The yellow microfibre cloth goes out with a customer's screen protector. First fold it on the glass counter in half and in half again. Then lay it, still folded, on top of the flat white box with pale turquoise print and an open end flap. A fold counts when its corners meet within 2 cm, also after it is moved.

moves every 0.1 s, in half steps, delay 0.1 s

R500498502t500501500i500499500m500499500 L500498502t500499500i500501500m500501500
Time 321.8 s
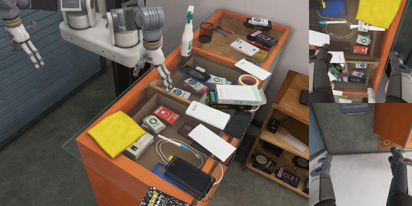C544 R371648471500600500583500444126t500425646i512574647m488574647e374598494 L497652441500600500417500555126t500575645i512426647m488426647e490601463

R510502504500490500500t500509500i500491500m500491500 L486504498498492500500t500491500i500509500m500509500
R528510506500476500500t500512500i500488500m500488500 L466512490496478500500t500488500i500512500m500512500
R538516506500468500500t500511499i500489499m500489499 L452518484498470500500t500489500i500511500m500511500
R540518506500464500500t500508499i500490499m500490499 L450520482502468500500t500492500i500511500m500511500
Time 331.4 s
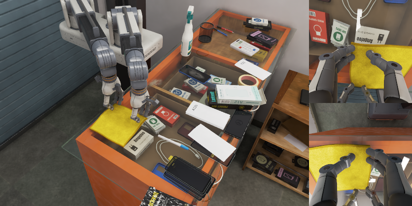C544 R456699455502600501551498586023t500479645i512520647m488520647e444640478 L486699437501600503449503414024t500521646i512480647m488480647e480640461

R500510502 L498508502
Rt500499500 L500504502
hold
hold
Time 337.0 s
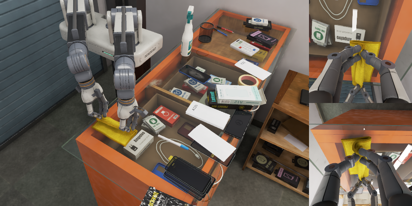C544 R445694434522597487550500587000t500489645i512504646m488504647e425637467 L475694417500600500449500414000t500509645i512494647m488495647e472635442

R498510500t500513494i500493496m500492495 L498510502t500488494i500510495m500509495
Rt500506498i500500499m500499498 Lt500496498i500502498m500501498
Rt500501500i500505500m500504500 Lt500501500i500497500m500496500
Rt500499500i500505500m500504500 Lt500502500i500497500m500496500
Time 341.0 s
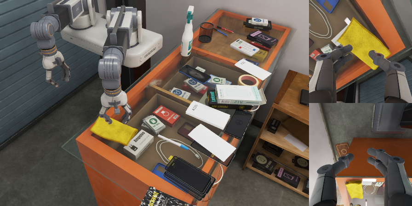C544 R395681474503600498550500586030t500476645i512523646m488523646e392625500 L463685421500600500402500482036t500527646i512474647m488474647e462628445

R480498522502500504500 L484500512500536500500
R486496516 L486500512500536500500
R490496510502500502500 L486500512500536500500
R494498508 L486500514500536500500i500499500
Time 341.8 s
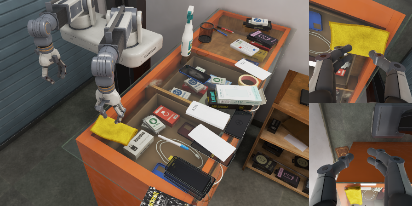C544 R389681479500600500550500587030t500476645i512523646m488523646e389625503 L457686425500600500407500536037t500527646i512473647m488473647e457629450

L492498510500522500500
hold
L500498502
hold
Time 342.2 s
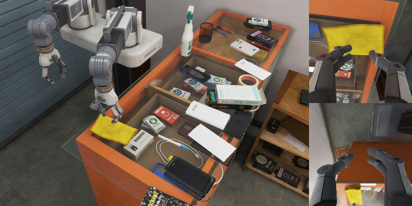C544 R389681478500600500550500587030t500476645i512523646m488523646e389625503 L455687427500600500414500551037t500527646i512473647m488473647e456630451

L494498498498500498500
L472504480492500488500
R498498502 L450510462486500478500
L444514456484500476500
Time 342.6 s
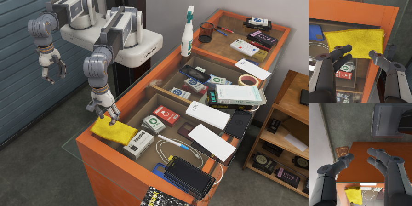C544 R390681479500600500550500587030t500476645i512523646m488523646e389625503 L452688423506600497414507551037t500527646i512473647m488473647e452630451

L448516460486500478500
L460518468488500482500
L470520478490500486500
L482524488494500492500
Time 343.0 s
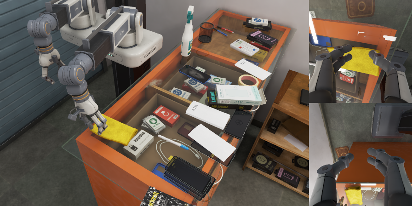C544 R389681478500600500550500587030t500476645i512523646m488523646e389625503 L442692414521597488416525549037t500527646i512473647m488473647e436635447

L492526496
L498526500
L500526502
L502518504
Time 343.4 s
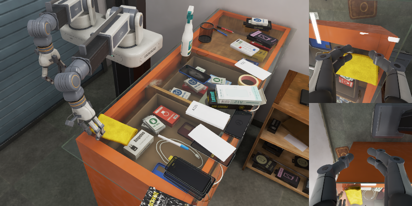C544 R389681478500600500550500587030t500476645i512523646m488523646e389625503 L440698413524596486417527549037t500527646i512473647m488473647e432640446

L504510508
L506502512
L506500512t500501500
L506498512
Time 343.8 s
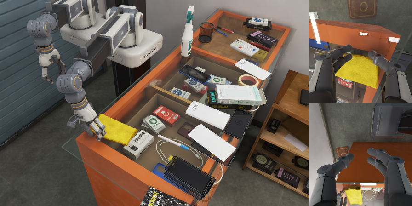C544 R389681478500600500550500587030t500476645i512523646m488523646e389625503 L441700414523596486417527549036t500526645i512473647m488473647e432643447

L506498512t500502501
L506498512t500503501
L506498510
hold
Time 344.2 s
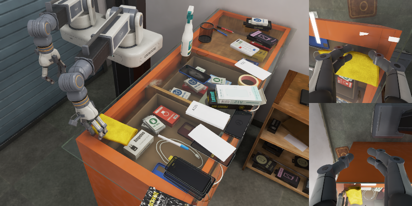C544 R389681478500600500550500587030t500476645i512523646m488523646e389625503 L442700416523596486417527549037t500527645i512473647m488473647e433643449

L502500504
Lt500503500
hold
L500498502
L496494498
L494488494
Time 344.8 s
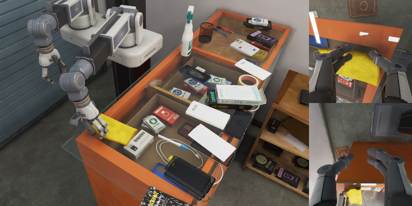C544 R389681478500600500550500587030t500476645i512523646m488523646e389625503 L443700417523596486417527549038t500528645i512473647m488473647e434643450

L498476496502500502500t500500501
L502466504504500506500t500499500
L508466514506500512500t500498500
L514474522510500516500
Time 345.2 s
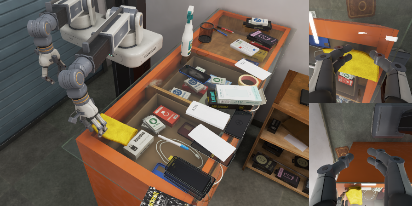C544 R389681478500600500550500587030t500476645i512523646m488523646e389625503 L442695416520597488416524549039t500529646i512473647m488473647e434639448

L524486538512500520500
L530494552514500524500
L532500558512500520500
L528502552510500516500
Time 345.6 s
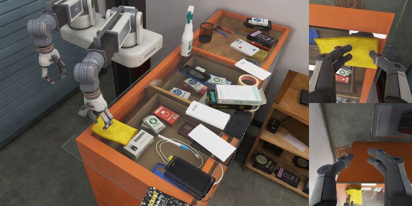C544 R389681478500600500550500587030t500476645i512523646m488523646e389625503 L447693425505600497414506550038t500528646i512473647m488473647e445635451

L518514536
L512524522
L508524514
L506514512
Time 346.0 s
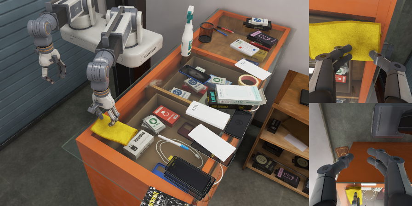C544 R389681478500600500550500587030t500476645i512523646m488523646e389625503 L451697432500600500414500551038t500528646i512473647m488473647e452638457

L504506510
L504500510500502500500
L504498510500504500500
L504496510500506500500
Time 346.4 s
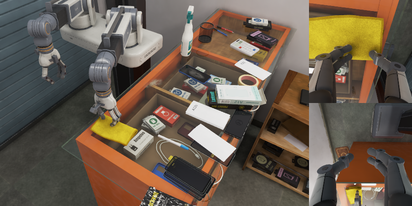C544 R389681478500600500550500587030t500476645i512523646m488523646e389625503 L452699434500600500414500551038t500528646i512473647m488473647e453640459

L504498508500506500500
L502498506500506500500
L502498504
hold
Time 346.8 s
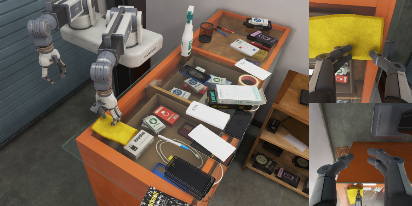C544 R389681478500600500550500587030t500476645i512523646m488523646e389625503 L452699435500600500416500555038t500528646i512473647m488473647e454640460

hold
hold
L500484504
L500470502
L500466502
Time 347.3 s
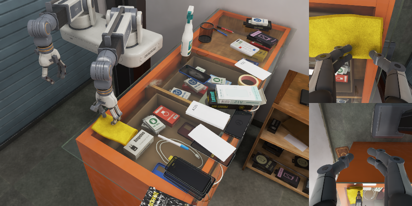C544 R389681478500600500550500587030t500476645i512523646m488523646e389625503 L453697435500600500416500555038t500528646i512473647m488473647e454639460

L500468500
L502468492
L504468484
L506470478
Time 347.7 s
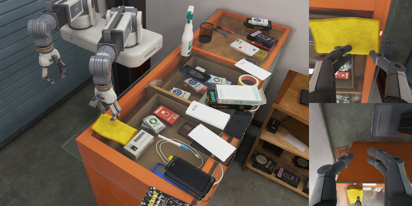C544 R389681478500600500550500587030t500476645i512523646m488523646e389625503 L453691434500600500416500555038t500528646i512473647m488473647e454634459

L508474476
L504482486
L502492496
hold
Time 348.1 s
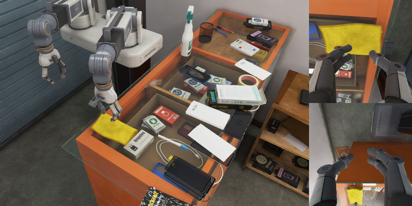C544 R389681478500600500550500587030t500476645i512523646m488523646e389625503 L454687429500600500416500555038t500528646i512473647m488473647e455630454

hold
L474516512494498490500
L452534518488494482500
L446540520488494480500
L456536518490494484500
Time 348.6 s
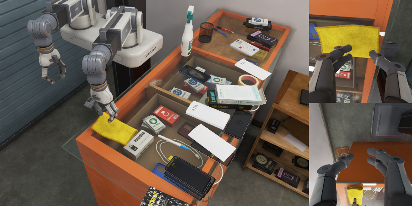C544 R389681478500600500550500587030t500476645i512523646m488523646e389625503 L450691431507600496416508553038t500528646i512473647m488473647e448633458

L468530512492496490500
L480526510494498494500
L490522506496498496500
L498520504
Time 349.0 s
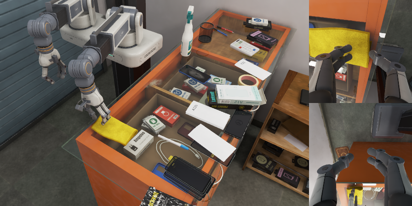C544 R389681478500600500550500587030t500476645i512523646m488523646e389625503 L442698433516598491415518550038t500528646i512473647m488473647e438640463

L500516502
L500512502
hold
L502508500t500502501
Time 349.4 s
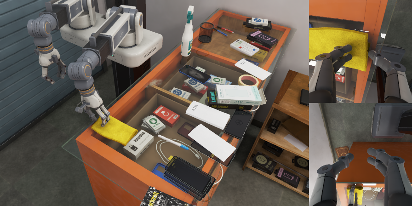C544 R389681479500600500550500587030t500476645i512523646m488523646e389625503 L442701434516598490415519549036t500526645i512473647m488473647e437643464

hold
Lt500504502
Lt500499502i500505500m500505500
Lt500497501i500506500
Lt500496501i500506500m500505500
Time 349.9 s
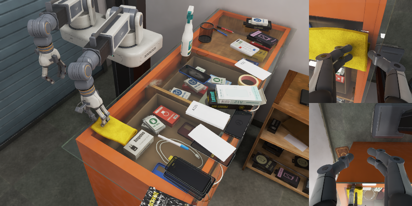C544 R389681479500600500550500587030t500476645i512523646m488523646e389625503 L442701434516598491415518549033t500525645i512475647m488475647e438643464

Lt500496501i500506500m500506500
Lt500496501i500506500m500506500
Lt500496501i500506500m500506500
Lt500496501i500507500m500506500
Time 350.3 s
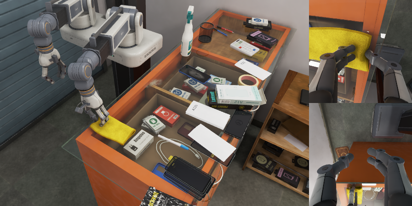C544 R389681479500600500550500587030t500476645i512523646m488523646e389625503 L442701434516598490415519549019t500518645i512482647m488482647e438643464

Lt500496501i500507500m500506500
Lt500496500i500507499m500506499
Lt500496500i500507499m500506499
Lt500495500i500507499m500506500
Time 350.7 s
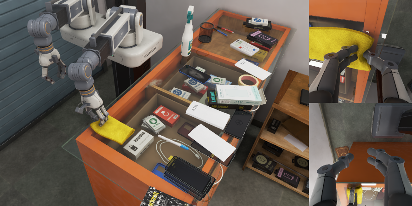C544 R389681479500600500550500587030t500476645i512523646m488523646e389625503 L442702433517598490415519549009t500513645i512487647m488487647e438643464

Li500507499
Lt500500499i500502499m500506499
Lt500495498i500506498m500505498
Lt500489496i500511496m500510496
Lt500483493i500515494m500514494
Lt500483492i500515494m500514494
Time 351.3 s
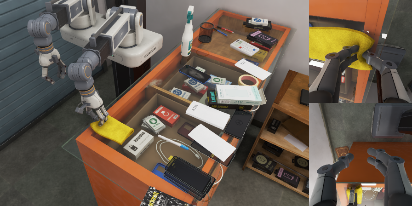C544 R389681479500600500550500587030t500476645i512523646m488523646e389625503 L442702433517598490415520549004t500510645i512490647m488490647e437643464

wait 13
L500502502
L502490500
L506476498
L512462496
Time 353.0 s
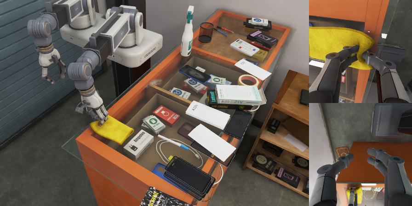C544 R389681478500600500550500587030t500476645i512523646m488523646e389625503 L442700433517598490415520549002t500510645i512490647m488490647e438642464

L516454494
L520456490502500502500
L522462488504500506500
L528466484506500510500
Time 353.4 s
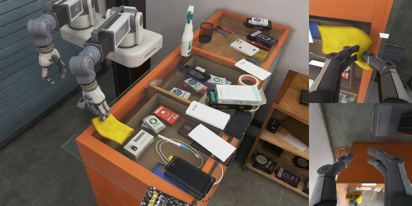C544 R389681478500600500550500587030t500476645i512523646m488523646e389625503 L446692431515598491415518549002t500510645i512490647m488490647e440636462

L534468482508500514500
L540472478510500518500
L540474478512500520500
L526484486i500514494
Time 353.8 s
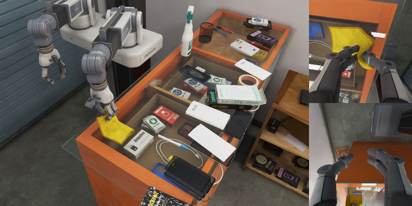C544 R389681478500600500550500587030t500476645i512523646m488523646e389625503 L453686427504600498414504550002t500510645i512491647m488491647e451630454

L510494496502500504500
hold
hold
hold
hold
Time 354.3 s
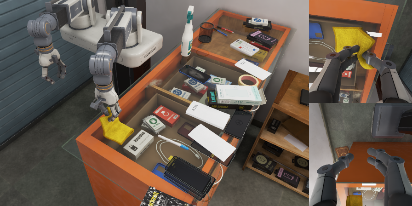C544 R389681478500600500550500587030t500476645i512523646m488523646e389625503 L456685425500600500413500550002t500510645i512491647m488491647e456628450

hold
L498498504
hold
L498498502
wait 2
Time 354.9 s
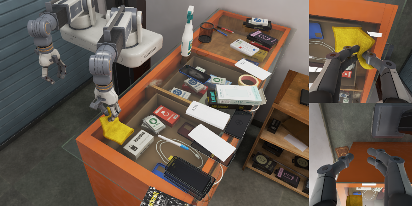C544 R389681478500600500550500587030t500476645i512523646m488523646e389625503 L455685425500600500413500550002t500510645i512491647m488491647e456628450

hold
L514506486
L528514472
L530518470
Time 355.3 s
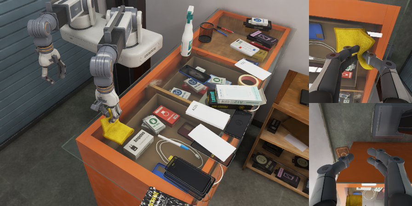C544 R389681479500600500550500587030t500476645i512523646m488523646e389625503 L456686424500600500413500550002t500510645i512491647m488491647e457629449

L524518478
L516522486
L512526494
L508524498
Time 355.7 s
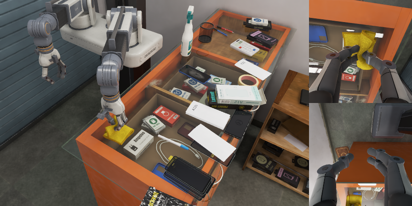C544 R389681478500600500550500587030t500476645i512523646m488523646e389625503 L462691418500600500413500550002t500510645i512491647m488491647e461633444

L506518500
L502508500t500488494i500510495m500509496
Lt500497498i500502498m500502499
Lt500504500i500496500m500496500
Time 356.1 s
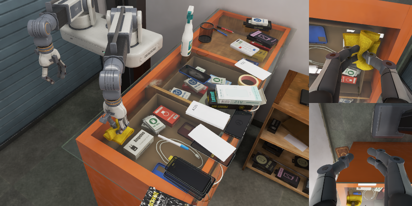C544 R389681478500600500550500587030t500476645i512523646m488523646e389625503 L463695418500600500413500550003t500510645i512491647m488491647e462636443

Lt500505500i500495500m500495500
Lt500504500i500496500m500495500
L500496502t500503500i500497500
Lt500501500i500499500m500499500
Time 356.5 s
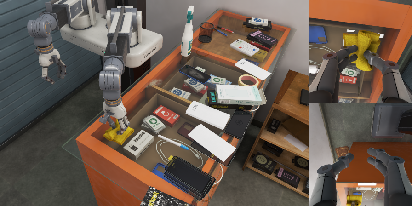C544 R389681478500600500550500587030t500476645i512523646m488523646e389625503 L463695418500600500413500550013t500516645i512486647m488486647e462636443

Lt500503500i500497500m500497500
L500494504
L500492502t500504500i500496500m500496500
L504486500t500504500i500496500m500496500
L508480498i500496500
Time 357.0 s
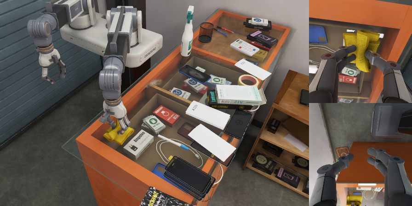C544 R389681478500600500550500587030t500476645i512523646m488523646e389625503 L463694418500600500413500550020t500519646i512482647m488482647e462636443

L510474496t500504500i500496500m500496500
L508470496i500496500m500496500
L504470500
L502474502
